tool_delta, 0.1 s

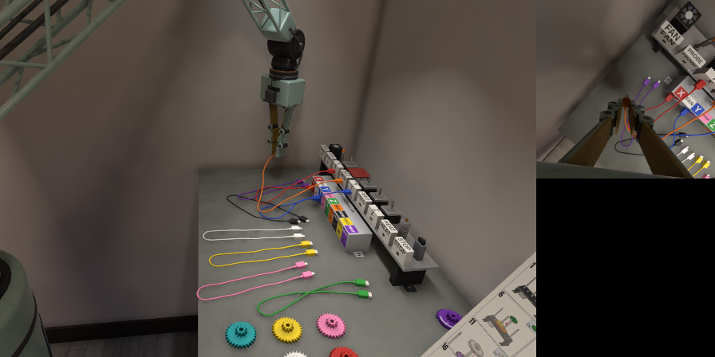R 65 449 1110, 1 100 1, 71 0 -71, 15. Base. Camera 573, 3 45 89, 100 -8 0

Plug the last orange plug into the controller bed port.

R480552496500499516485
